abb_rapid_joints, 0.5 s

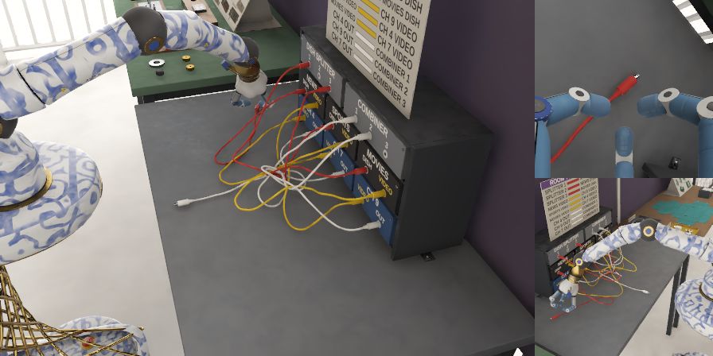R joints -12 68 23 58 4 32 10, 683 356 870, 24 48 -84, 96 0 27, 29, tips 0 -22 133, 19 11 133, -19 11 133. Torso joints 571. Base. Camera 315 -970 1628, 23 76 -60, 96 -30 -1
MoveAbsJ [-11.9,68.2,23.1,58.1,3.8,32.4,9.7], vmax, fine, tool0;
g_MoveTo 28.7;
Set_thumb [0.0,-22.4,132.9];
Set_index [19.1,11.2,132.9];
Set_middle [-19.3,11.5,133.1];
Set_torso [570.6];
Set_base [0.0,0.0,0.0];

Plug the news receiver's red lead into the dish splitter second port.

MoveAbsJ [-12.4,69.6,23.1,56.7,3.7,31.8,9.6], vmax, fine, tool0;
Set_thumb [0.0,-22.5,133.1];
Set_index [18.6,10.6,132.8];
Set_middle [-18.8,10.9,132.8];
